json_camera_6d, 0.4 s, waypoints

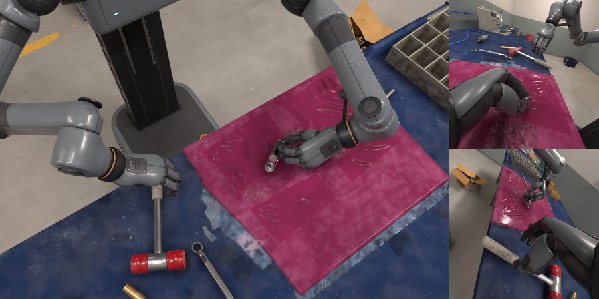R -156 70 854, 0 46 89, 99 -10 5, 45, tips 17 16 123, 26 77 125, 6 78 124, -15 78 121. L 143 -13 926, -60 -9 79, 59 -72 36, 0, tips 17 -40 122, 24 -54 124, 6 -52 124, -14 -42 56. Camera 862, 0 -45 -89
{"right": {"position": [-0.156, 0.070, 0.854], "rotation": [-0.108, -0.883, 0.457, 0.994, -0.097, 0.046], "gripper": 0.045, "thumb": [0.017, 0.016, 0.123], "index": [0.026, 0.077, 0.125], "middle": [0.006, 0.078, 0.124], "ring": [-0.015, 0.078, 0.121]}, "left": {"position": [0.143, -0.013, 0.926], "rotation": [-0.541, -0.686, -0.486, 0.589, -0.722, 0.363], "gripper": 0.000, "thumb": [0.017, -0.040, 0.122], "index": [0.024, -0.054, 0.124], "middle": [0.006, -0.052, 0.124], "ring": [-0.014, -0.042, 0.056]}}

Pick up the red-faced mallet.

{"right": {"position": [-0.156, 0.070, 0.853], "rotation": [-0.103, -0.884, 0.456, 0.995, -0.093, 0.044], "gripper": 0.045, "thumb": [0.017, 0.016, 0.124], "index": [0.026, 0.078, 0.125], "middle": [0.006, 0.077, 0.124], "ring": [-0.016, 0.078, 0.121]}, "left": {"position": [0.144, -0.014, 0.929], "rotation": [-0.520, -0.686, -0.509, 0.604, -0.717, 0.349], "gripper": 0.000, "thumb": [0.022, -0.072, 0.105], "index": [0.023, -0.036, 0.115], "middle": [0.006, -0.035, 0.113], "ring": [-0.013, -0.042, 0.057]}}
